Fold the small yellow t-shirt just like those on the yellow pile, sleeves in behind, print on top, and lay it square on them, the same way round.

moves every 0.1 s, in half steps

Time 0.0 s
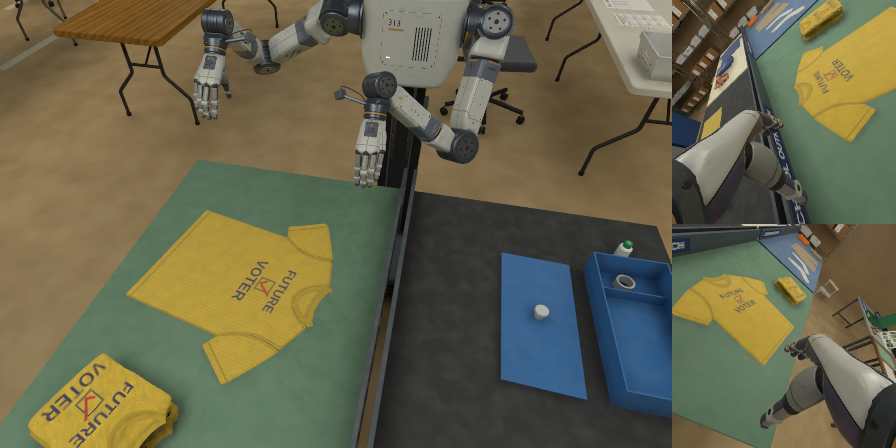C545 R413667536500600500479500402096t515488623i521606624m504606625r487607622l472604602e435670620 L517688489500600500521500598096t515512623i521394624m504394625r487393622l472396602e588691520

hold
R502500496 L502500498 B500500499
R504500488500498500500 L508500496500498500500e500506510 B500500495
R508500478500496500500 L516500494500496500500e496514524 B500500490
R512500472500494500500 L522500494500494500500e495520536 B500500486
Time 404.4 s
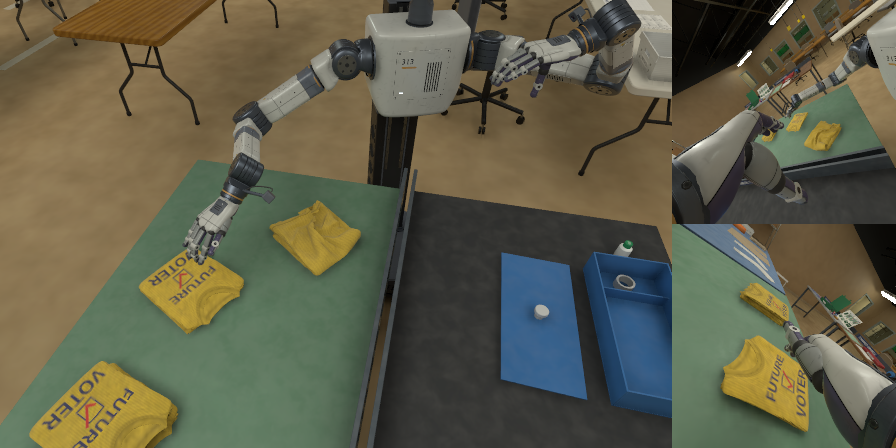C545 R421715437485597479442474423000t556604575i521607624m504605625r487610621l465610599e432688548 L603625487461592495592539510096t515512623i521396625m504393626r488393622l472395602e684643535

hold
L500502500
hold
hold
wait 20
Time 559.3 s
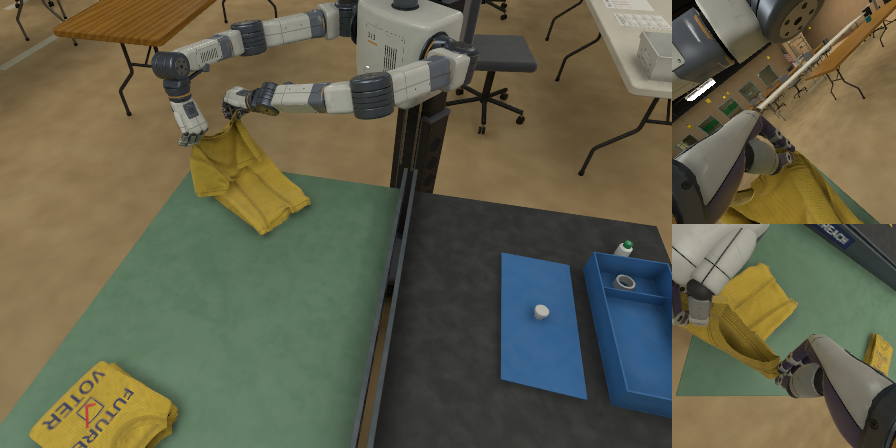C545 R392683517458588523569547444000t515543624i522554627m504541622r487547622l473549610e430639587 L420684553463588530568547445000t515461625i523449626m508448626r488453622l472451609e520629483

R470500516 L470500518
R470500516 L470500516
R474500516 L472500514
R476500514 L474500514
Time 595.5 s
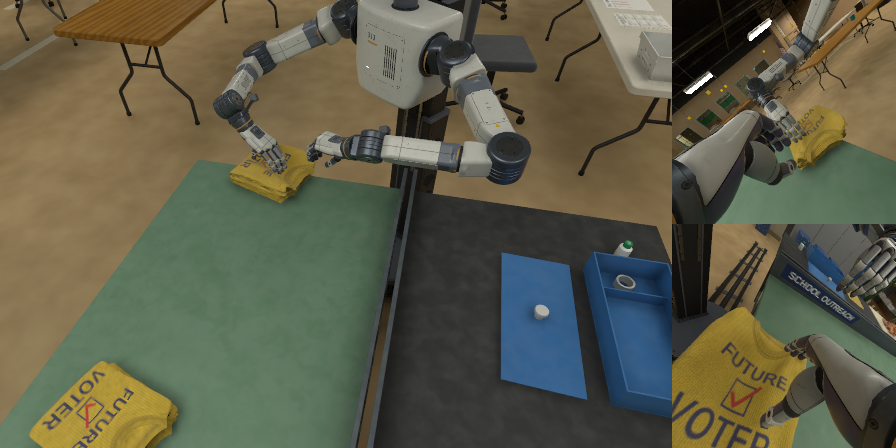C545 R442722541501600503589500455096t515488623i521606624m504606625r487607622l472603603e429674627 L489695509467591527571543443021t515471624i521435625m504435625r487435622l472433609e599657460

R504528506
R502528504
R500528502
R500526502
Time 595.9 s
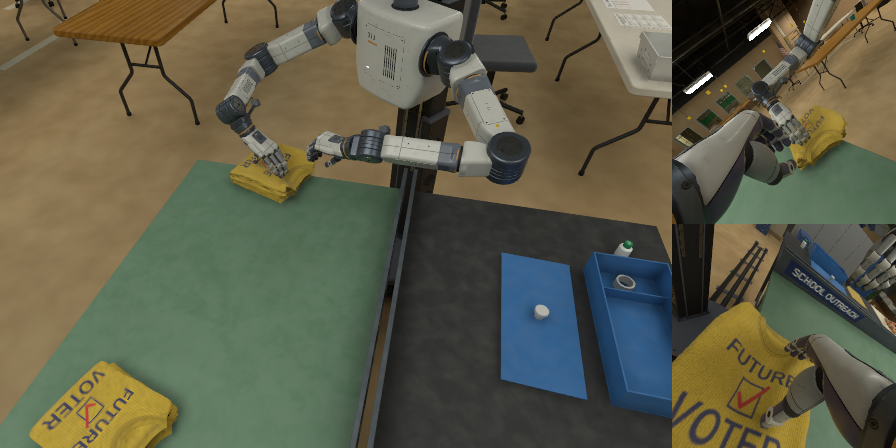C545 R442728542502600503589500454096t515488623i521606624m504606625r487607622l472603603e431676628 L489695509467591527571542443021t515471624i521435625m504435625r487435622l472433609e599657460

R502522502
R500520500
R500518500
R500512500
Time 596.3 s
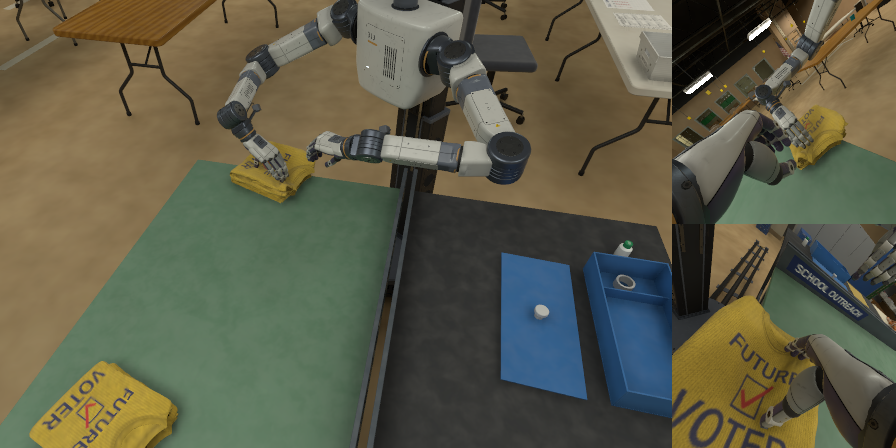C545 R442732542502600503589500455096t515488623i521606624m504606625r487607622l472603603e431678627 L489695509467591527571542443021t515471624i521435625m504435625r487435622l472433609e599657460

R498504498
R496502496
R496500496
R494500496
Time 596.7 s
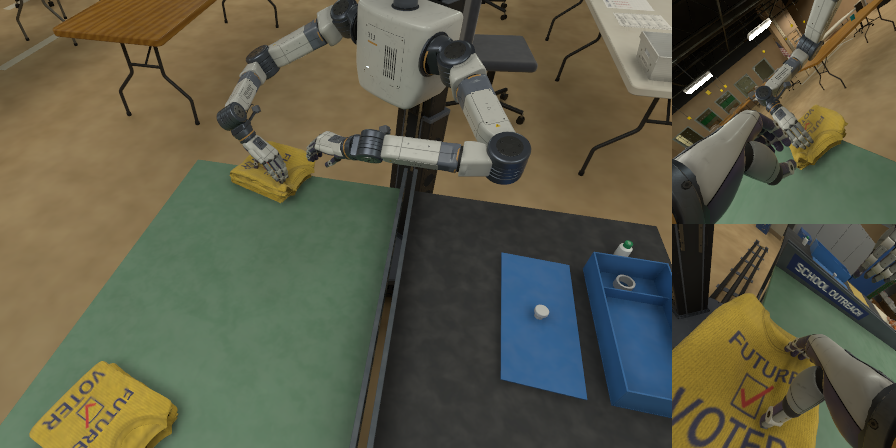C545 R442732541502600503589500455096t515487623i521606624m504606625r488607622l472603603e431678627 L489695509467591527571542443021t515471624i521435625m504435625r487435622l472433609e599657460

R494500494
R492500492t499501500
R492500490
R492500492
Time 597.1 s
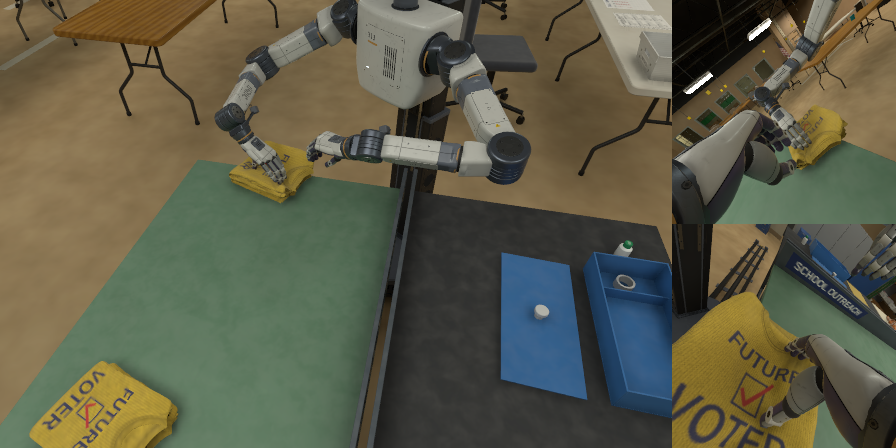C545 R440732540502600503589500455096t516488623i521606624m504606625r488607622l472603603e431678625 L489695509467591527571542443021t515471624i521435625m504435625r487435622l472433609e599657460

R492502492r500499500
R494500494
R496500494
R496500496t499500499
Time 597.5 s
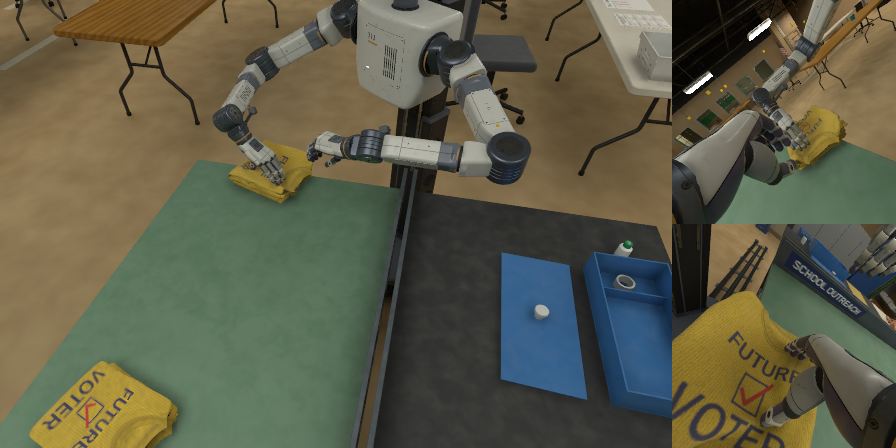C545 R439732539502600503589500455096t515489623i521606624m504606625r488607621l472603603e431678624 L489695509467591527571542443021t515471624i521435625m504435625r487435622l472433609e599657460

hold
Rt499501499
Rt499502500
Rt500504501
hold
